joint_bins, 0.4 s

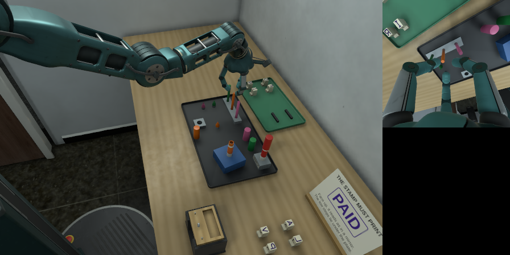R joints 11 47 49 11 -58 163, 678 -93 132, -1 0 -100, -100 -7 1, 29, tips 0 -23 153, 19 11 153, -20 11 153. Torso joints 724. Base. Camera 51 -531 757, 45 49 -75, 73 -69 -1

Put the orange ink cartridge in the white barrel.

126 133 117 127 135 131 49 128 128 128 128 128 128 128 128 128 128 128 128 128
